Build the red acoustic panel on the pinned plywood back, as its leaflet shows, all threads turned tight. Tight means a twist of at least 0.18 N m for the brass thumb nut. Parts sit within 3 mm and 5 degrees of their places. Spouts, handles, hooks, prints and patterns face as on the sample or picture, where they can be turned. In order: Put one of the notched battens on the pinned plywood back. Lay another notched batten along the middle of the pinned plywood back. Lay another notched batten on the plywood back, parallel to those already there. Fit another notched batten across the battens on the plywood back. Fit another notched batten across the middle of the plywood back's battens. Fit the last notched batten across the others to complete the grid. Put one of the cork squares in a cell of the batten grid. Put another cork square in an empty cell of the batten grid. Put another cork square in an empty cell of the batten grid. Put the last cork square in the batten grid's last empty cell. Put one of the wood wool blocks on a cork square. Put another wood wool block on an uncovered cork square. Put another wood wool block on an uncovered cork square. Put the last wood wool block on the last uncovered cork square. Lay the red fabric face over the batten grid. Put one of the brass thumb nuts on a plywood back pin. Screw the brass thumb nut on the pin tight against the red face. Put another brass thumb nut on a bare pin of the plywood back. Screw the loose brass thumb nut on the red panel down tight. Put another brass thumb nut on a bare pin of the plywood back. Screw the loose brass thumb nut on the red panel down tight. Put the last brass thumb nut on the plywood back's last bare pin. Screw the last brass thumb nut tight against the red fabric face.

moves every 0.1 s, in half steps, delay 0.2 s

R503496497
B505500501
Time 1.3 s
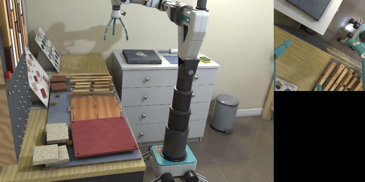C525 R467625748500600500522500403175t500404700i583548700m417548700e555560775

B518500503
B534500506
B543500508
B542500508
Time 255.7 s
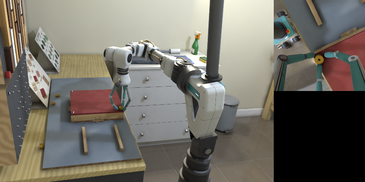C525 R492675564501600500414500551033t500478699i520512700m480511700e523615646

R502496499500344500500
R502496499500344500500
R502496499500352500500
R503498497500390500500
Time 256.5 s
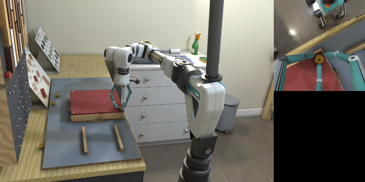C525 R492675564500600500434500425033t500478699i520512700m480511700e523616646

hold
Rt500502501i497498500m503499500
Rt500504501i495497500m504498500
Rt500505500i495497500m504498500
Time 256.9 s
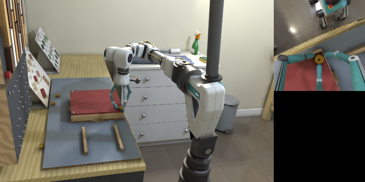C525 R492675564500600500436500423032t500478699i519511700m481511699e522616646

Rt500506500i495497500m504497500
Rt500501500i495497500m504497500
Rt500502499i498499499m501499499
Rt500507497i492495496m507496497
Rt500513496i486492494m513493495
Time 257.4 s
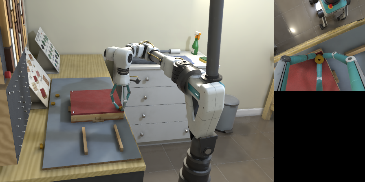C525 R492676564500600500436500423021t500483699i514508699m485508699e522616646

R502498499500508500500t500516495i482489493m518490494
R502496499500546500500i482489493
R502496499500590500500t500514495
R503498497500626500500
R503498497500646500500m516491493
R503498497500652500500
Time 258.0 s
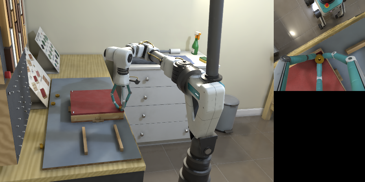C525 R492676565500600500418500442019t500484699i514508699m487508699e523617646

R503496497500656500500
R503496497500656500500
R500496497500656500500e507494502
R500498497501656502500
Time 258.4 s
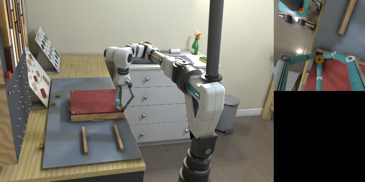C525 R492676565501600500402501518019t500484699i514508699m487508699e523617646

R500498497501656502500
R502498499501656502500
R502498499500656500500
R502498499500656500500
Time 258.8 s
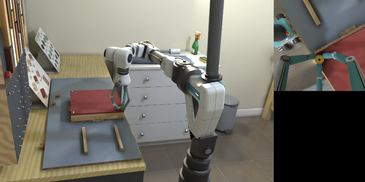C525 R492676565500600500447500585019t500484699i514508699m486508699e523616646

R502498499500656500500
R502496499500656500500
R502496499500656500500e509496505
R502498499500656500500
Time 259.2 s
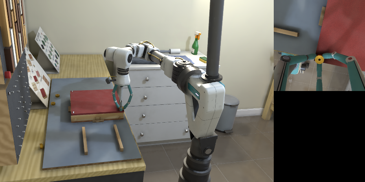C525 R492676564501600500526500597019t500484699i514508699m486508699e523617646

R502498499501656502500
R502498499501656502500
R502498499500656500500
R502498499500656500500
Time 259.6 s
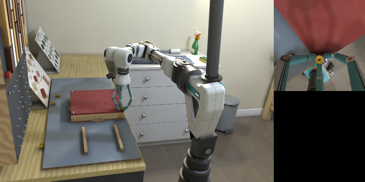C525 R492676564500600500588500547019t500484699i514508699m486508699e523616646

R502498499500656500500
R502498499500656500500e508494506
R502498499500656500500
R504496499500658500500
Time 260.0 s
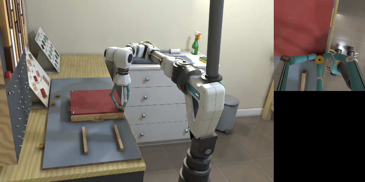C525 R492676564500600500594500467019t500484699i514508699m486508699e523616646

R503498497500658500500
R503498497500656500500
R503498497500648500500t500510497i486492494m513493495
R503498497500610500500t500503499i495497499m504498499
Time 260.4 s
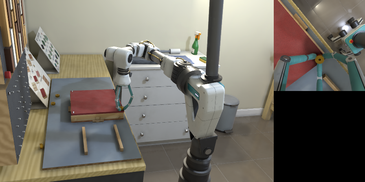C525 R492676564500600500539500408019t500484699i514508699m487508699e523616646

R503498497500566500500t500499500i500501500m499500500
Rt500499500i501501500m499501500
Rt500499500i501501500m498501500
Rt500498500i502501500m498501500
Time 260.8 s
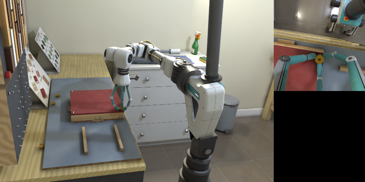C525 R492676564500600500484500401023t500482699i516509700m485509699e523616646

Ri502502500
Ri502502500
R502496499500492500500t500499500i503502500m498501500
R502496499500454500500t500498500m497501500
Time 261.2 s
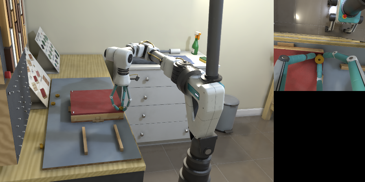C525 R492676564500600500481500402027t500480699i517510700m483510699e523616646

R502496499500410500500t500498500
R503498497500374500500t500498500
R504498499500356500500e509496505
R503498497501348502500
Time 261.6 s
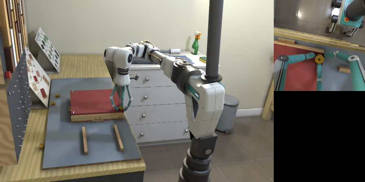C525 R492676564500600500507500400032t500478699i520512700m481511699e523616646

R502496499501344502500
R502496499500344500500
R502498499500344500500
R502498499500344500500
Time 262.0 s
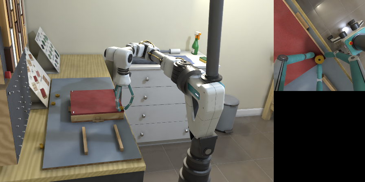C525 R492676564500600500577500436033t500477699i520512700m480511699e523616646

R503498497500344500500
R503498497500344500500
R503498497500344500500
R503498500500344500500e511496507
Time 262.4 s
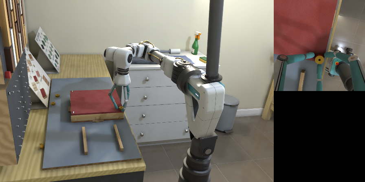C525 R492676564500600500599500513033t500477699i520512700m480511699e523616646

R503496500500344500500
R502496499498344501500
R503498497500344500500
R503498497500344500500
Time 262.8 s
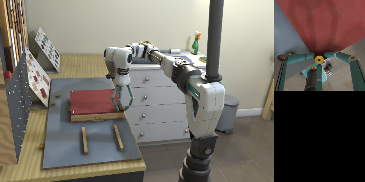C525 R492676565500600500558500581033t500477699i520512700m480511699e523616646

R503498497500344500500
R503498497500344500500
R502498499500344500500
R502498499500344500500e509496508
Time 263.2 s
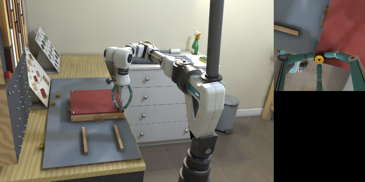C525 R492676564500600500479500598033t500477699i520512700m480511699e523617646

R502496499500344500500
R502496499500344500500
R503496497500344500500
R503498497500344500500
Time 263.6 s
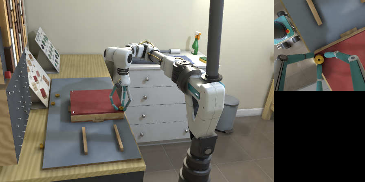C525 R492676565500600500414500551033t500477699i520511700m480511699e523616646

R503498497500344500500
R503498497500344500500
R502498499500352500500
R502498499500390500500
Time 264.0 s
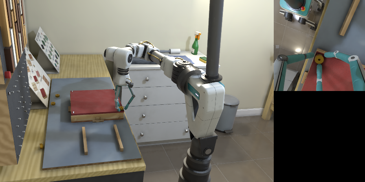C525 R492676564500600500404500471033t500477699i520511700m480511699e523617646

hold
hold
hold
hold
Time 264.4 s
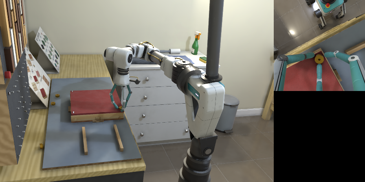C525 R492676564500600500434500425033t500477699i520511700m480511699e523617646

hold
Rt500502500i497498500m502499500
Rt500504500i496497500m504498500
Rt500504500i496497500m504498500
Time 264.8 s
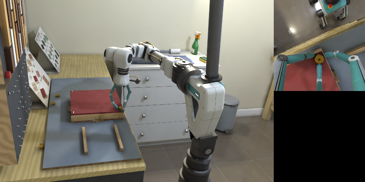C525 R492676564500600500436500423032t500478699i519511700m481511699e523617646

Rt500504500i495498500m504498500
Rt500504500i495498500m504498500
Rt500504500i499500500m504497500
Rt500504499i494496498m505497498
Rt500511496i484491493m514491494
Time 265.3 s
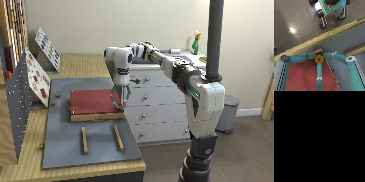C525 R492676564500600500436500423020t500483699i514508700m486508699e523617646

Rt500513495i480489492m518490493
Rt500513495i482489492m517490493
R504496499500506500500
R504496499500542500500m515489493
R504496499500586500500e508494504
R503496497500622500500
R503496497500640500500
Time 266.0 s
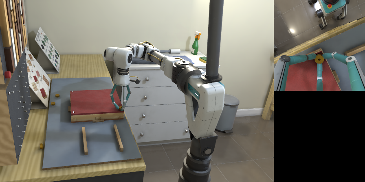C525 R492676564500600500429500430019t500484699i514508699m487509699e523617646

R503498497500646500500t500513496i481488493m517488493
R503496497500648500500
R503496497500648500500
R503496497500648500500
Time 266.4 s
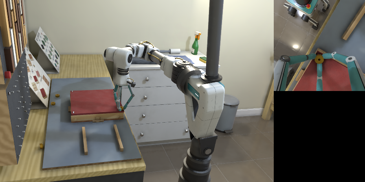C525 R492676565500600500400500494019t500484699i513508699m487509699e523617646

R503498497500650500500t500514495i481488491m518488492e508496504
R503498497500650500500t500516494i478486490m521486491
R503498497500650500500t500518493i476485488m523485489
R503496497500650500500i476485489
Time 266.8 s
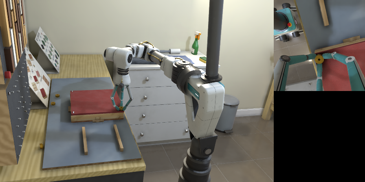C525 R492676565500600500426500567019t500484699i513508699m487508699e523616646

R503496497500650500500t500518494
R503496497500648500500i477484489m523484489
R503496497500648500500
R503496497500648500500
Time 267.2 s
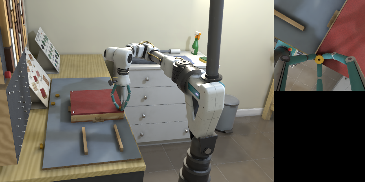C525 R492676565500600500495500600019t500484698i513508699m487508699e523617646

R503498497500650500500e509494505
R502498499500644500500
R503496497500618500500
R504496499500586500500
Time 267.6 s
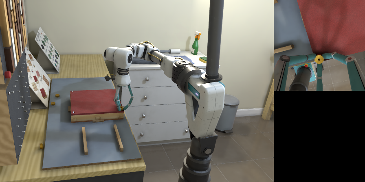C525 R492676565500600500567500574019t500484698i513507699m487508699e523616646

R507496499500560500500
R508496501500548500500i476486489m521484490
R507496499500556500500
R506496498500570500500
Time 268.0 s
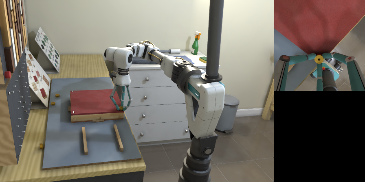C525 R492676565500600499594500535019t500483699i514507699m488508699e524616647

R505496496500582500500
R505496496500588500500
R505496496500590500500
R505496496502590499500i475488489m520484490
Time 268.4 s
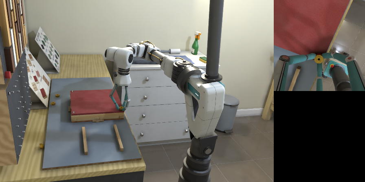C525 R493676564500600499600500500019t500483699i514506699m488508699e524616647

R503496495502590499500
R503496495502592499500m518483490
R503496495500592500500
R503496495500592500500e504494502
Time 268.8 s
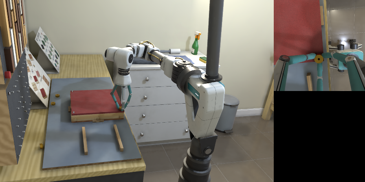C525 R493676564500600500589500454019t500482699i515505699m488508699e523616646

R505496496500592500500i471492489m517485492
R505496496500592500500
R505496496500592500500
R505498496500588500500i469495488m515485492
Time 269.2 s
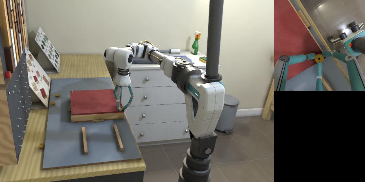C525 R492676564500600500557500418019t500482699i517503699m489506698e522616646

R502498496500566500500i469497489m517482491
R501498494500540500500t501520493i471500490m518480490
Ri471502490m517478490
R501496494i470504490m515476490
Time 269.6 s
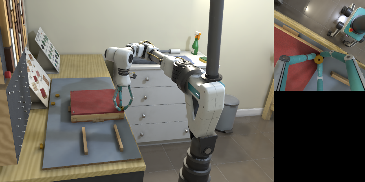C525 R492676564500600500518500402019t500483699i515500698m489510698e522616646

Rt501519494i470505490m515474490
hold
Rt501514495i479498493m515486493
Rt500505498i492501498m504493498
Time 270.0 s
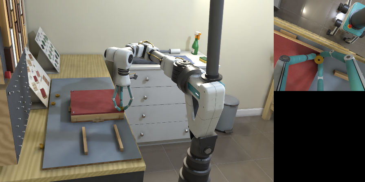C525 R492676564500600500514500401018t500483698i515500698m489510698e522616646

Rt500499500i500501500m499500500
Rt500499500i501502500m498500500
Rt500499500i501502500m498501500
Rt500499500i501502500m498501500
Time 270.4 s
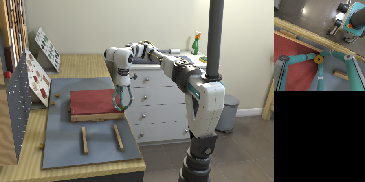C525 R492676564500600500513500401023t500481699i517499699m488511699e522616645

Rt500495500i504506500m494503500
Rt500494500i505510500m493502500
Ri503510501m494501501
Rt500500501m496499501
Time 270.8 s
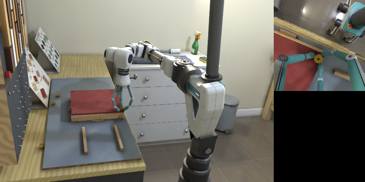C525 R492676563500600500513500401033t500475699i521506699m482513699e522616645

hold
Ri499500500
Ri499500500
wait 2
R503498500
R503496503500494500500
R504496505500458500500
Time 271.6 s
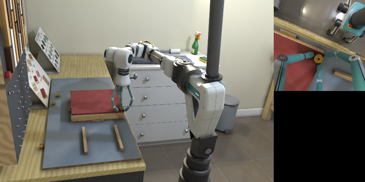C525 R492676564500600500513500401037t500475700i522512700m479512700e522616646

R503496503500418500500
R503498500500386500500
R502498499500370500500
R503498497500364500500
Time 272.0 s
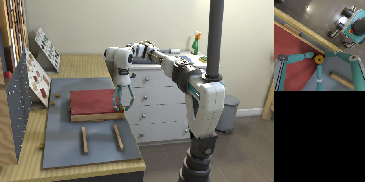C525 R492676564500600500544500410037t500475700i522512700m479512700e523616646

R503496497500360500500
R503498497500360500500e507496505
R503498497500366500500
R502498499501400502500
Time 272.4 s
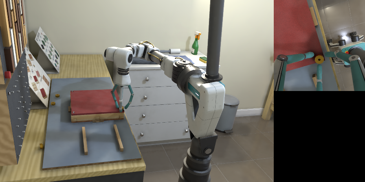C525 R492676564500600500593500462037t500475700i522512700m479512700e523617646

hold
hold
Rt500504500i497499500m502499500
Rt500506500i495498500m504497500
